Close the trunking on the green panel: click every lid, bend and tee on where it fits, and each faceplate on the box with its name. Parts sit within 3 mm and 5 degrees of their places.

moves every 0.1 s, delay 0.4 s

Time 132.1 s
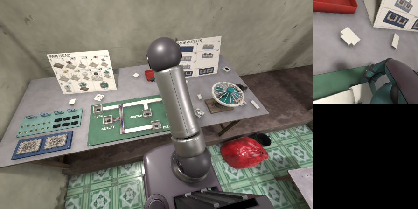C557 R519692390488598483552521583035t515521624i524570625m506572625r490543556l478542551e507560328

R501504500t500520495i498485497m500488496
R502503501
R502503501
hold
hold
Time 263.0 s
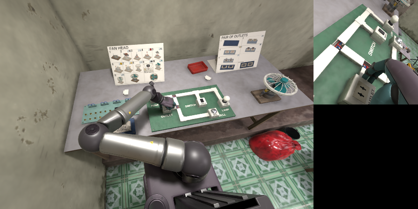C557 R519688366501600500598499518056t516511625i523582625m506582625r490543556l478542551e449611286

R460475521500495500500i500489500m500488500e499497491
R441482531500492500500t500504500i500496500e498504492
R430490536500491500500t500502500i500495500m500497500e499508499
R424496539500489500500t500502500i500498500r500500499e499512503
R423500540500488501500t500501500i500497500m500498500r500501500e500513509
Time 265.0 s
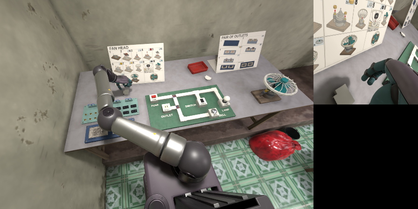C557 R442680406501600500584500554048t515515624i524579626m506579625r490540566l478539559e456619308

R500506499
R499515499
R499528499500501500500
R500537499
R500538498
R500534498t500505500i500495500m500495500
R501525499
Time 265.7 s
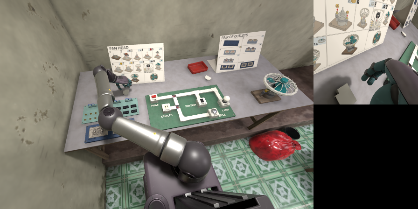C557 R441682406500600500584500554048t515515624i524579626m506579625r490540566l478539559e456620308

R501517499t500505500i500495500m500495500
R502510499t500504500i500499500m500495500
Rt500504500i500501500m500495500
Rt500504500m500495500
Rt500505500m500495500
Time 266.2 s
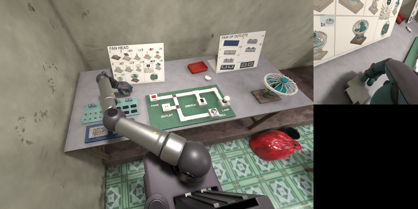C557 R441696406500600500584500554042t515518624i524576626m506575625r490540566l478539559e458627311

Rt500505500m500495500
Rt500506500m500495500
Rt500502500i500499500m501500500
Rt501509498i500496499m500498499r500500499
Rt501515496i499493499m500495498r500500497l501500498
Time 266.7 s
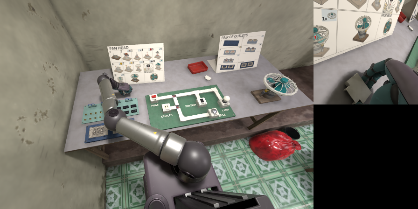C557 R441698406500600500584500554035t515521625i524575626m506568625r490540566l478539559e458628311

Rt502520495i499492499m499492497
Rt501517496i499492499r500500497l501501497
Rt501517496m500491497r500500497
R502495499t501516496l500500498
R502485499t501515496m500492497r500500497l500500498e499496496
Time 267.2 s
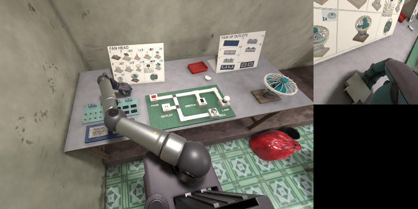C557 R441698406500600500584500554032t515523625i524573625m506566625r490540565l478539559e458628311

R509474498500497501500t501514497i500494499l500500498
R521465497500492501500m499493498r500500497l500501498
R538464496500485502500t501513497l500501498
R552469495499479503500r499501498l500501498
R561475494499474503500i499495499l500501498e490457468
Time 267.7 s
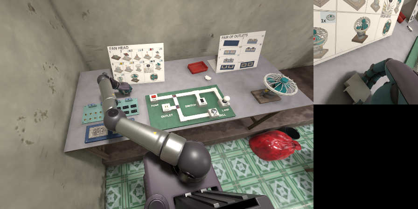C557 R441696406500600500584500554029t515525624i523572625m507566625r491540560l479540555e458628311

R565481493499472502500
R564486493499472502500r500501499
R561490493499473501500
R556493493499475501500
R552495494499476501500t501512497r500502499
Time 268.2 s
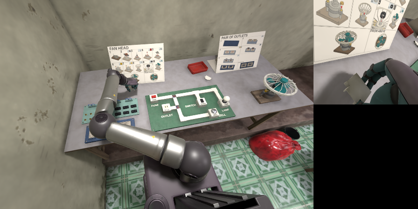C557 R457684405496600498568504573030t515524624i524572625m506566625r490541557l478542552e452614299

R548496495499477501500e542437531
R546497495499478501500e552439536
R543498495499478501500
R542498495498479501500
R542498496498479501500
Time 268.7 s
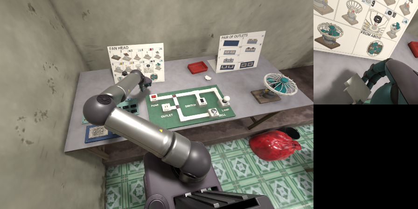C557 R480681403494600494537507592030t515524624i523573625m506566625r490542556l478542551e458589301

R542499496498479500500
R545499496498478500500
R549500496498476501500m500493497e582478528
R556501495498473501500e579487525
R565502495498469501500e572496523
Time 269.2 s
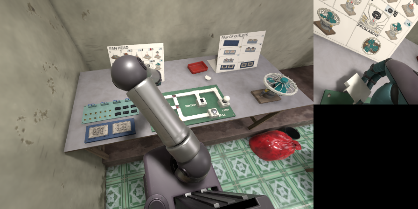C557 R497681401495599490509510599030t515524624i523572625m506566625r490543556l478542551e483566316

R571505495498468501500
R573509494497469501500
R563514494497475500500
R545518495498483500500
R525518496499490500500
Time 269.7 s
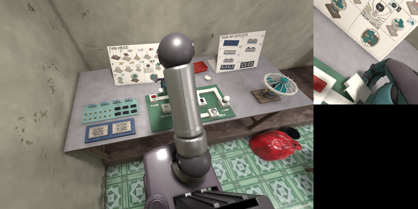C557 R519681400499599485473514595030t515524624i523572625m506566625r490543556l478542551e515557328

R512512497
hold
hold
hold
R500500499
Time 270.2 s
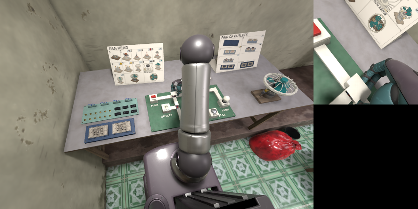C557 R539688398503598483447516583030t515524624i523572625m506566625r490543556l478542551e533562336

hold
hold
R499500499
hold
R499500499
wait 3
R500503500500501500500t502516497i500493499m500492497
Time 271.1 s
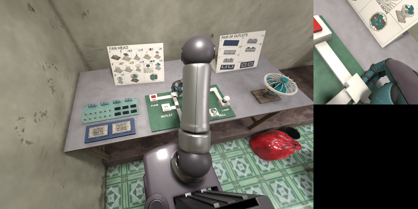C557 R539689398503598483446517583030t515524624i523572625m506566625r490543556l478542551e534563337

R499506500t502517496m500491496
R499507500i500492498
R500506499501501500500
R501504496
R502503493501500501500t501515496i499494499m499492497
R503502492504500508500t501512498i499496500m499493498e521500500
R504502493508501514500t501513497i499494499e536503500
